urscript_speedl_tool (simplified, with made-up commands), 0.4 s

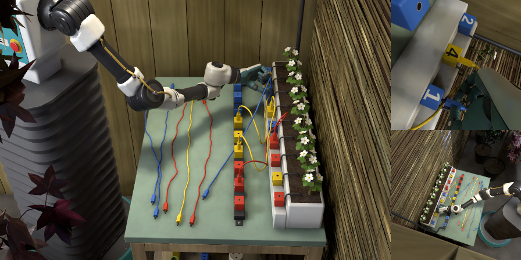R 241 1120 1526, 82 33 -47, 50 -1 87, 1, tips 17 35 106, 19 56 109, 6 45 62, -10 43 56, -22 42 51. Base. Camera 1242, -2 65 76, 100 4 0

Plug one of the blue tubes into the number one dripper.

speedl(in_tool([0.004, -0.001, 0.001, -0.01, 0.00, 0.01]), a=5)
rq_move(255)
set_thumb([0.003, 0.009, -0.009])
set_index([0.003, -0.010, -0.010])
set_middle([0.000, 0.000, 0.000])
set_ring([0.000, 0.000, 0.000])
set_little([0.000, 0.000, 0.000])
set_base([0.000, 0.000, 0.000])
